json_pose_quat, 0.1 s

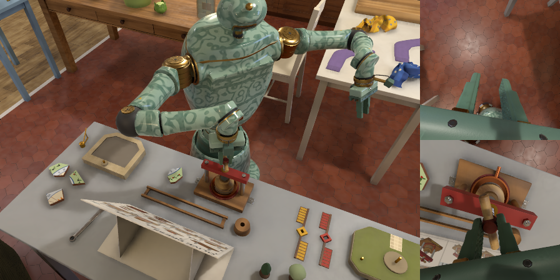R 438 -212 187, 0 0 -100, 33 94 0, 21. L 473 373 202, 34 8 -94, 21 -98 0, 30. Base. Camera 1016 -544 1008, -61 29 -73, 43 90 -1
{"right": {"position": [0.438, -0.212, 0.187], "rotation": [0.000, 0.170, 0.986, -0.002], "gripper": 0.021}, "left": {"position": [0.473, 0.373, 0.202], "rotation": [0.020, -0.979, -0.106, -0.175], "gripper": 0.030}, "base": [0.000, 0.000, 0.000]}

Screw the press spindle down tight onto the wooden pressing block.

{"right": {"position": [0.438, -0.212, 0.186], "rotation": [0.004, 0.391, 0.920, 0.000], "gripper": 0.015}}
